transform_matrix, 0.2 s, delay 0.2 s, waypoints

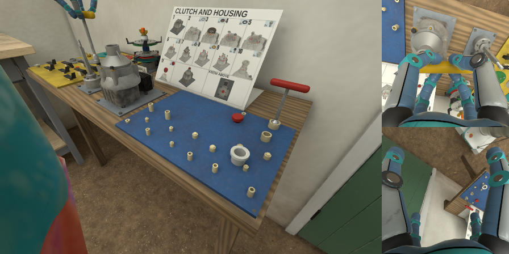R 383 -248 1301, 0 0 -100, 0 100 0, 126, tips 0 -73 123, 72 0 123, 0 72 123, -72 0 123. L 282 642 1060, 0 1 -100, -93 37 1, 18, tips 0 15 122, 16 0 122, 0 -16 122, -16 0 122. Base. Head 47 37. Camera 135 64 1089, 54 58 -61, 73 -68 0
right matrix: -1.000 0.000 -0.002 0.383 0.000 1.000 0.000 -0.248 0.002 0.000 -1.000 1.301; gripper: 0.126; thumb: 0.000 -0.073 0.123; index: 0.072 0.000 0.123; middle: 0.000 0.072 0.123; ring: -0.072 0.000 0.123
left matrix: -0.375 -0.927 -0.004 0.282 -0.927 0.375 0.012 0.642 -0.010 0.008 -1.000 1.060; gripper: 0.018; thumb: 0.000 0.015 0.122; index: 0.016 0.000 0.122; middle: 0.000 -0.016 0.122; ring: -0.016 0.000 0.122
base: 0.000 0.000 0.000
head: 0.823 0.653

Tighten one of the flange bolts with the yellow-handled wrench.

right matrix: -1.000 0.000 -0.001 0.383 0.000 1.000 0.000 -0.249 0.001 0.000 -1.000 1.301
left matrix: -0.373 -0.928 -0.003 0.284 -0.928 0.373 0.011 0.641 -0.009 0.007 -1.000 1.060; gripper: 0.004; thumb: 0.000 -0.002 0.112; index: -0.007 0.007 0.108; middle: -0.002 0.004 0.110; ring: 0.008 0.007 0.107
base: -0.001 0.000 0.000
head: 0.808 0.642
